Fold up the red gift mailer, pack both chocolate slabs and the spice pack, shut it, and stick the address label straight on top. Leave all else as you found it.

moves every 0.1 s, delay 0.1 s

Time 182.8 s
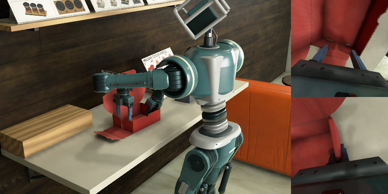C520 R498699737464587533566499575009e572621762 L467686690500600500578500437071e450612619

R499509500
R500513500
R500517500
R500520500e498508497
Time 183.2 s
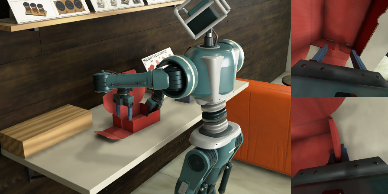C520 R498700737462587533566500575009e573622761 L467686690499600500578501437071e450612619

R500522500
R500525500
hold
R500524501501499501509
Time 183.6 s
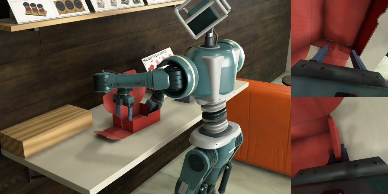C520 R498701737463587532566500575010e572622761 L467686690499600500578501437070e450612619

R500520501
R500515501
R499509502
R499505501
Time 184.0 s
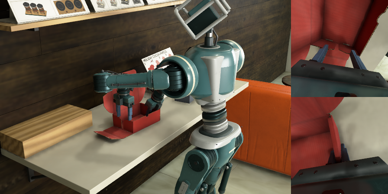C520 R498701737464588531566500575010e572622761 L467686690500600500578500437070e450612619

R499505501
hold
hold
hold
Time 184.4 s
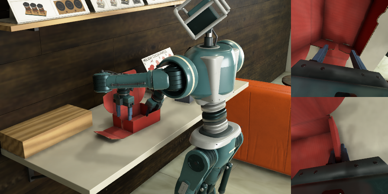C520 R498700737463587532566500575010e572622761 L467686690500600500578500437070e450612619

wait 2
L495491493500495498483
L489477486500488496477
L487479485501479494500
L487491485501472491484e497495473
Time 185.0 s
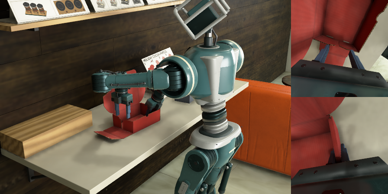C520 R498700737463587532565500576010e572622761 L465681687502600500583498444058e449610615

L487498485501469490500
L486499486501469490495
L487500486501470490500
R500506501 L486500486501469490494
